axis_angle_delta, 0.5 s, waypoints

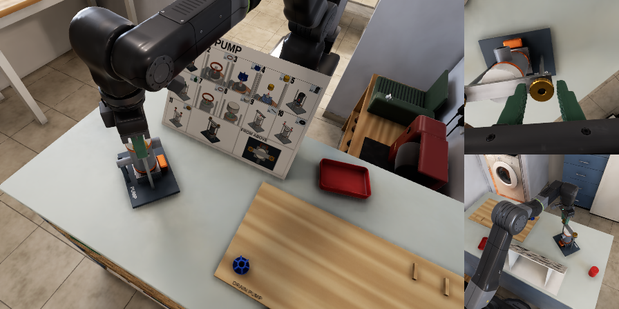R 734 -144 204, 0 0 -100, 65 76 0, 37. Base. Camera 962 153 646, -55 -22 -80, -48 88 9

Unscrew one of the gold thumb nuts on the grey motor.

position: 0.1 0.0 0.0; rotation: 0.00 0.00 -1.00 68.0
base: 0.0 0.0 0.0
